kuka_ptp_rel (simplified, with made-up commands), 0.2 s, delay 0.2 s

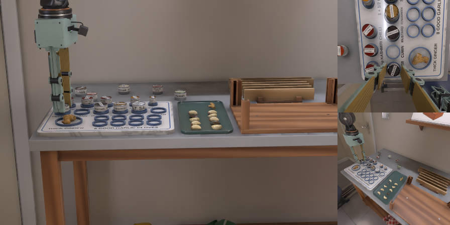R joints 45 44 120 0 15 56, 495 -458 49, 0 0 -100, -99 17 0, 46. Torso joints 165. Camera -1025 -741 472, 96 -1 -29, -2 -100 -1

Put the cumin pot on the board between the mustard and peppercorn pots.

PTP_REL {A1 -0.96, A2 -0.50, A3 -1.92, A4 0.01, A5 2.47, A6 0.94}
